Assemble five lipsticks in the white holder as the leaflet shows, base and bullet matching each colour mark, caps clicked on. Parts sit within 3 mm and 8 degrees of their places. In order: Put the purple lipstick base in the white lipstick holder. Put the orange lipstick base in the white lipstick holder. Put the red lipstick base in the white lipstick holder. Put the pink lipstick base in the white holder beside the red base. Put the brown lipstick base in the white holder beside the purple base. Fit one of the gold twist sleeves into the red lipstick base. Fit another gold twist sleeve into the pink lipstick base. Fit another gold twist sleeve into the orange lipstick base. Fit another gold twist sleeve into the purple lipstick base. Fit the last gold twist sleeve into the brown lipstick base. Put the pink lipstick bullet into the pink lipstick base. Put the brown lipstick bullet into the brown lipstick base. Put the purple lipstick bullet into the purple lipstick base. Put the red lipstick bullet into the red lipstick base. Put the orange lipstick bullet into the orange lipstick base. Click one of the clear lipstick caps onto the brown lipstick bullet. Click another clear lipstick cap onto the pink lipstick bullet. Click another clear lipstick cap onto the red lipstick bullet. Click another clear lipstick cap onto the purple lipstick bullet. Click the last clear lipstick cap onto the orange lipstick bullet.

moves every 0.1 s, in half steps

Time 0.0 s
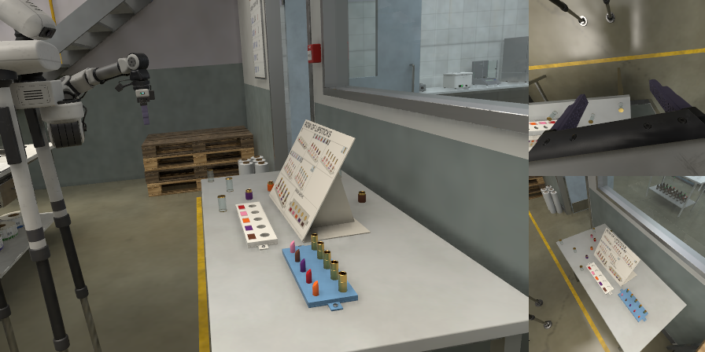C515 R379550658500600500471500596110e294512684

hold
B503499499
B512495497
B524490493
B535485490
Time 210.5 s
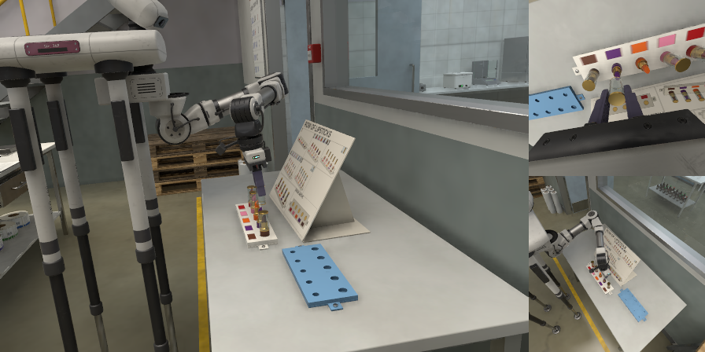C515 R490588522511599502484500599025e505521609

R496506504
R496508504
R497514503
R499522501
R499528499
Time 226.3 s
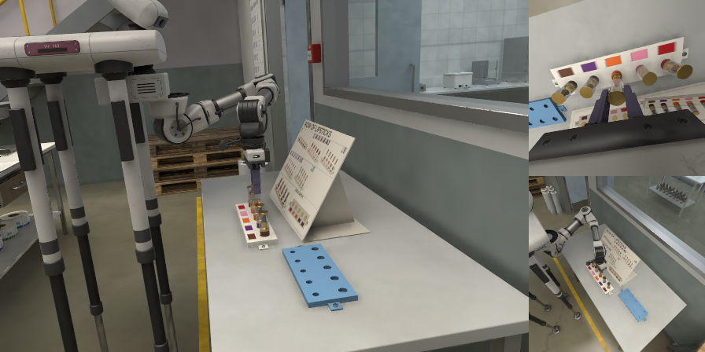C515 R486592538500600500484500599026e498523628

R500526500
R500526500
R500526500
R500528500
R500526500
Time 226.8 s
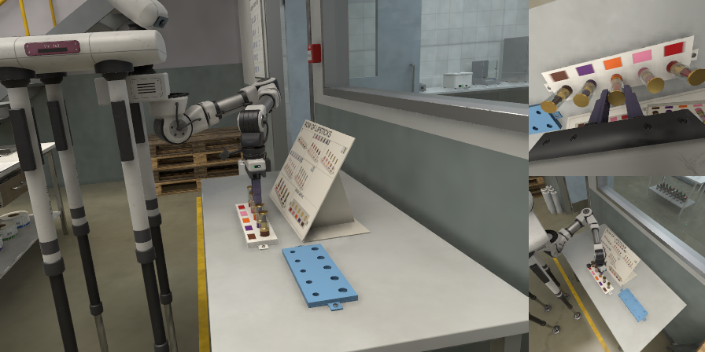C515 R486599538500600500484500599026e500526627

R500518500
R500510500
hold
hold
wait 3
R501508501
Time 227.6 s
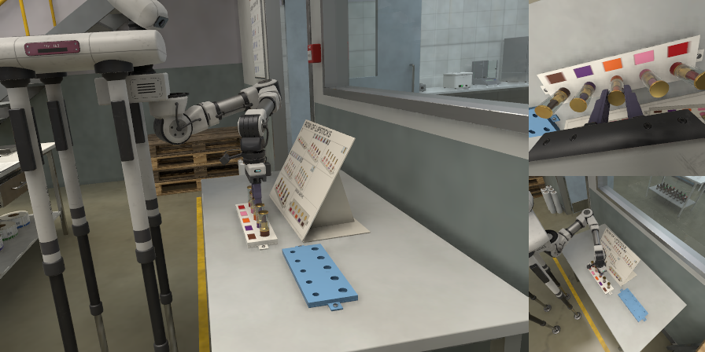C515 R486602538500600500484500599026e500527627

R501512501
R501514501
R501518501
R503520500
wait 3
R500510500
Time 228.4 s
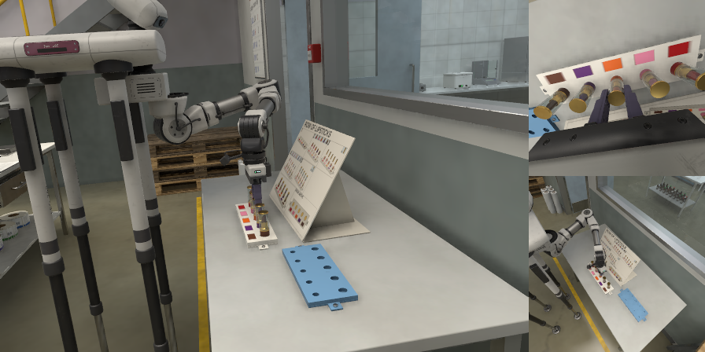C515 R486602538500600500484500599026e500527627

R500500500
R500494500
R500490500
hold
R501496501
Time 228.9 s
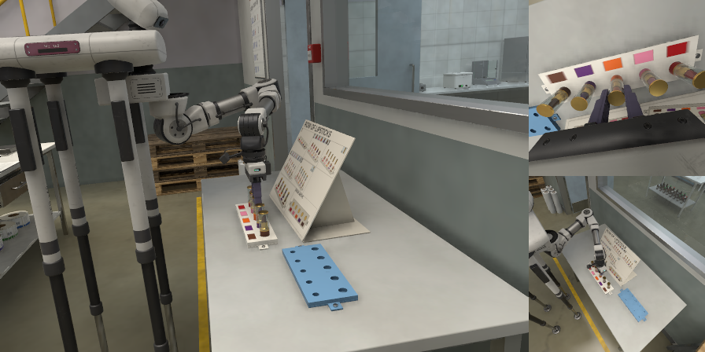C515 R486601538500600500484500599026e500527627

hold
hold
hold
R500506500
R500510500
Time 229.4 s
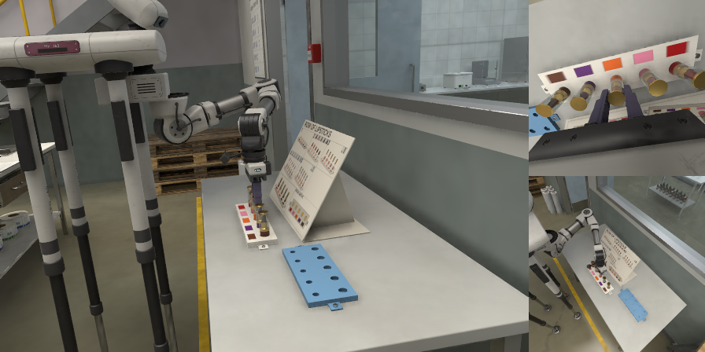C515 R486601538500600500484500599026e500527627

R500508500
R500504500500500500515
hold
R500502500
hold
hold
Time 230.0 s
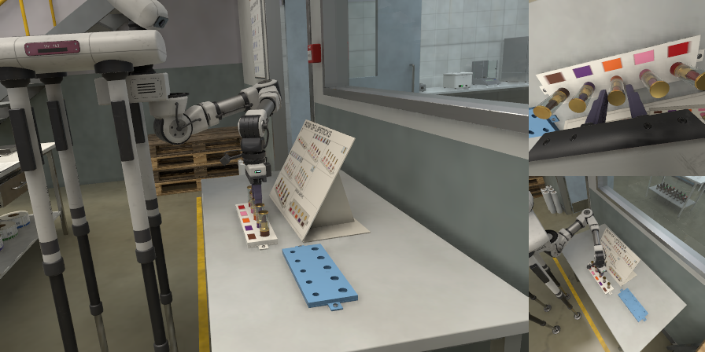C515 R486603538500600500484500599040e500527627

hold
hold
hold
R500482500
R500462500
R497444500
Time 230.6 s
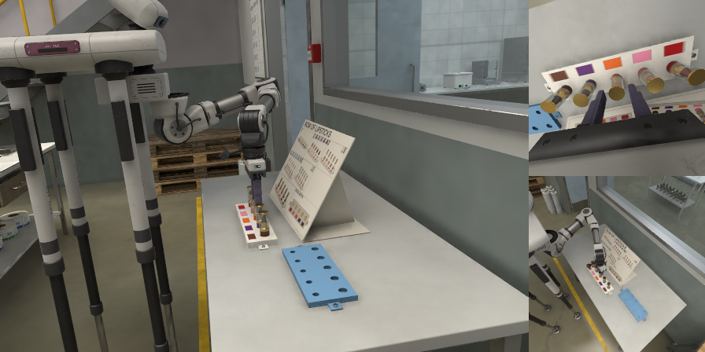C515 R486599538500600500484500599041e499525627

R493432498500500500539
R483418496
R473412494
R473422494
R480442496
